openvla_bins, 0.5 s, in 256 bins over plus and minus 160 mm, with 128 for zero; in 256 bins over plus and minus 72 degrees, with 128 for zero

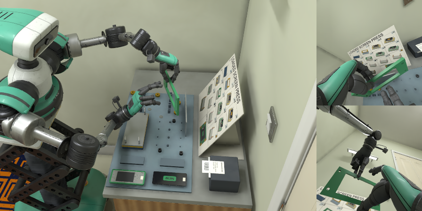R 0 -46 1332, 97 -17 17, 3 -63 -77, 96, tips 15 -12 123, 24 106 124, 6 106 126, -10 40 66, -21 39 60. L 47 -109 1330, 5 75 65, -97 19 -13, 3, tips 15 -37 125, 24 -56 125, 6 -55 126, -10 -43 56, -22 -42 51. Base. Camera 1080, -2 -75 -66

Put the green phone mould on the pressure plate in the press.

134 126 131 129 130 126 255 128 128 128 128 128 128 128 128 128 128 128 128 128 128 128 128 128 128 128 128 128 0 128 128 128 128 128 128 128 128 128 128 128 128 128 128 128 128 128 128
